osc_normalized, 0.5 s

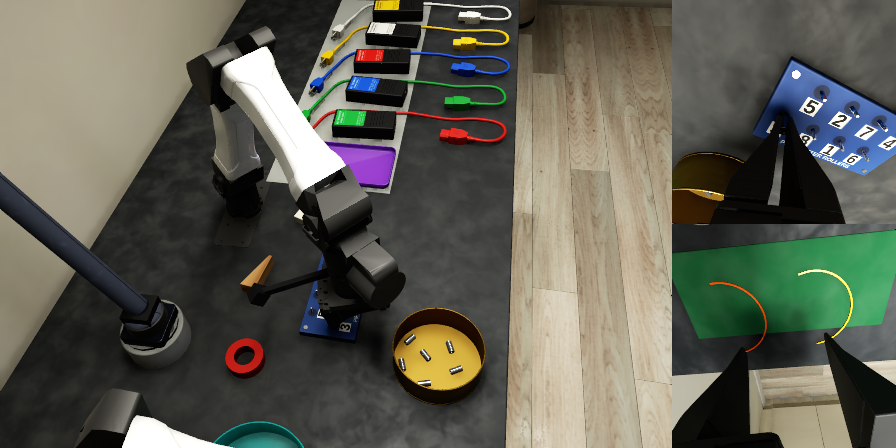R 395 -297 119, 0 1 -100, -6 100 1, 75. L 275 52 31, 7 1 -100, -21 98 -1, 8. Camera 422 -390 788, -17 63 -75, 98 16 -9

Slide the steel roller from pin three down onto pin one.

[0.000, 0.000, 0.000, 0.000, 0.000, 0.000, -1.00, 0.021, 0.157, 0.184, 0.000, -0.002, 0.004, 1.00]
